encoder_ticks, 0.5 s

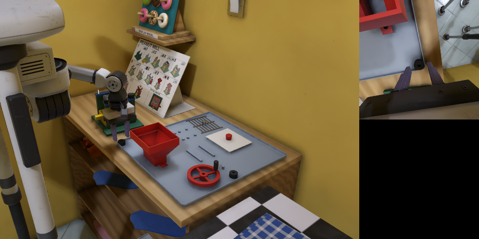R joints -88 94 100 141 95 81 43, 526 95 44, 0 -1 -100, -99 11 0, 42. Torso joints 627. Base. Camera -77 -887 693, 61 65 -46, 73 -68 1
1041,3116,3181,3656,3128,2966,2543,42,627,0,0,2048

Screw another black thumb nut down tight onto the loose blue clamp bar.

1050,3101,3229,3651,3179,2950,2533,42,627,0,0,2048
